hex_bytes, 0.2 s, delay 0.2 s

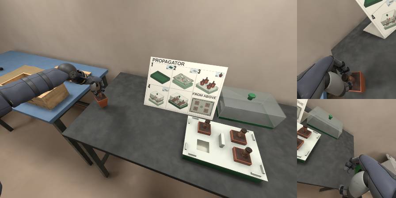R 547 376 9, 0 100 0, 58 0 81, 40, tips 15 19 124, 24 74 125, 6 74 125, -10 40 66, -21 39 60. L -283 477 555, 0 100 1, -41 1 -91, 13, tips 16 -32 124, 24 -59 125, 6 -60 125, -10 -40 60, -21 -40 55. Base. Head 11 43. Camera 599, 0 69 73, 100 0 0

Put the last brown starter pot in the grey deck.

800800800800800800953800800800800800800800800800800800800800800800A677FD7B77ED8018FBFFF8008008008008008008008008008008008007FA7F17F1800800800800800
